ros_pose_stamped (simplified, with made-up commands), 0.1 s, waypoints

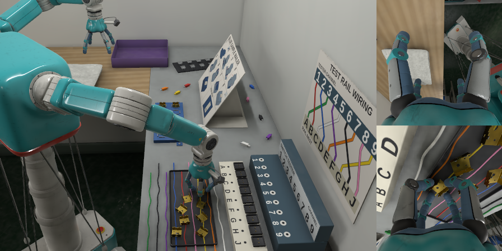R 276 -639 21, 0 0 -100, -61 79 0, 32, tips 0 -23 123, 22 0 123, 0 22 123, -22 0 123. L 410 88 276, 0 0 -100, 0 -100 0, 126, tips 0 73 123, 73 0 123, 0 -73 123, -73 0 123. Base. Camera -362 -1168 870, 60 55 -58, 69 -73 2
right_pose: {position: {x: 0.2762, y: -0.6395, z: 0.0209}, orientation: {x: 0.321, y: -0.947, z: -0.001, w: 0.000}}
right_gripper: {position: 0.0316}
right_thumb: {thumb_x: 0.0000, thumb_y: -0.0225, thumb_z: 0.1233}
right_index: {index_x: 0.0222, index_y: 0.0000, index_z: 0.1231}
right_middle: {middle_x: 0.0000, middle_y: 0.0225, middle_z: 0.1232}
right_ring: {ring_x: -0.0222, ring_y: 0.0000, ring_z: 0.1231}
left_pose: {position: {x: 0.4097, y: 0.0876, z: 0.2760}, orientation: {x: 1.000, y: 0.000, z: -0.001, w: 0.000}}
left_gripper: {position: 0.1261}
left_thumb: {thumb_x: 0.0000, thumb_y: 0.0727, thumb_z: 0.1231}
left_index: {index_x: 0.0728, index_y: 0.0000, index_z: 0.1231}
left_middle: {middle_x: 0.0000, middle_y: -0.0728, middle_z: 0.1231}
left_ring: {ring_x: -0.0728, ring_y: 0.0000, ring_z: 0.1231}
base: {forward: 0.0000, left: 0.0000, turn_left: 0.000}

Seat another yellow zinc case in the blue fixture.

right_pose: {position: {x: 0.2765, y: -0.6395, z: 0.0211}, orientation: {x: 0.321, y: -0.947, z: -0.001, w: 0.000}}
right_gripper: {position: 0.0312}
right_thumb: {thumb_x: 0.0000, thumb_y: -0.0221, thumb_z: 0.1233}
right_index: {index_x: 0.0216, index_y: 0.0000, index_z: 0.1223}
right_middle: {middle_x: 0.0000, middle_y: 0.0226, middle_z: 0.1232}
right_ring: {ring_x: -0.0216, ring_y: 0.0000, ring_z: 0.1223}
left_pose: {position: {x: 0.4103, y: 0.0875, z: 0.2758}, orientation: {x: 1.000, y: 0.000, z: 0.000, w: 0.000}}
base: {forward: -0.0005, left: -0.0001, turn_left: 0.001}
